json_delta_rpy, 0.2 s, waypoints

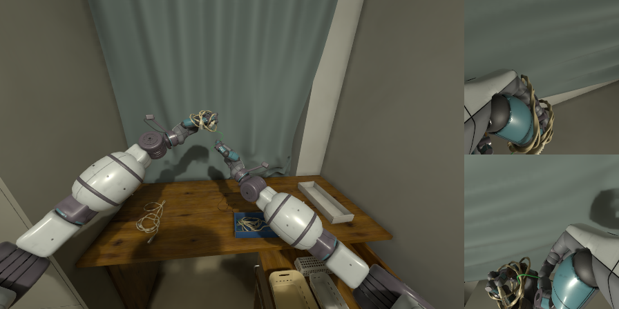R 807 71 567, 0 69 73, 97 16 -15, 0, tips 24 51 134, 28 65 136, 9 54 91. L 816 77 663, -11 -95 30, -99 11 0, 0, tips 23 -49 155, 30 -67 156, 7 -55 152. Base. Head 0 23. Camera 178 0 770, 92 0 -39, 0 -100 0

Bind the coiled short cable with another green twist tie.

{"right": {"position": {"x": -6.6, "y": -4.6, "z": 1.3}, "rotation": {"roll": 1.0, "pitch": 2.2, "yaw": 2.4}, "thumb": {"thumb_x": 1.4, "thumb_y": 7.0, "thumb_z": -3.5}, "index": {"index_x": 1.5, "index_y": -7.0, "index_z": -3.6}, "middle": {"middle_x": 0.0, "middle_y": 0.0, "middle_z": -3.9}}, "left": {"position": {"x": -1.3, "y": -0.4, "z": -0.6}, "rotation": {"roll": 0.0, "pitch": 0.1, "yaw": -6.0}, "thumb": {"thumb_x": 2.6, "thumb_y": -35.5, "thumb_z": -14.7}, "index": {"index_x": -1.9, "index_y": 24.4, "index_z": -10.8}, "middle": {"middle_x": 0.5, "middle_y": 4.3, "middle_z": -2.8}}, "base": {"forward": -0.1, "left": 0.0, "turn_left": 0.0}}
